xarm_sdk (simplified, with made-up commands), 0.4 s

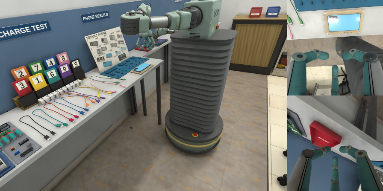R 617 -196 853, 70 0 -71, 0 100 0, 27, tips 0 -22 147, 19 11 147, -18 10 146. L 315 268 989, 0 0 -100, 45 -89 0, 36, tips 0 26 133, 23 -13 133, -22 -13 133. Base. Camera -293 1200 1310, 49 -68 -54, -84 -54 -8
right.set_servo_cartesian([617.2, -196.5, 853.3, -179.8, 44.6, -179.7])
right.set_gripper_position(163)
right.move_thumb(0.0, -22.1, 146.5)
right.move_index(18.6, 10.9, 146.7)
right.move_middle(-18.4, 10.4, 146.0)
left.set_servo_cartesian([314.9, 267.8, 988.8, 179.8, -0.1, 26.8])
left.set_gripper_position(217)
left.move_thumb(0.0, 26.2, 133.0)
left.move_index(22.6, -12.9, 132.8)
left.move_middle(-22.5, -13.1, 132.6)
base.move(0.0, 0.0, 0.0)

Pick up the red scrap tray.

right.set_servo_cartesian([627.4, -195.4, 847.3, -179.9, 44.8, -179.7])
right.set_gripper_position(164)
right.move_thumb(0.0, -21.6, 146.0)
right.move_index(19.4, 11.4, 146.1)
right.move_middle(-18.8, 10.8, 146.2)
left.set_servo_cartesian([314.8, 267.8, 988.8, 179.8, -0.1, 26.9])
left.set_gripper_position(220)
left.move_thumb(0.0, 27.0, 132.5)
left.move_index(23.0, -13.6, 132.8)
left.move_middle(-22.4, -13.4, 132.5)
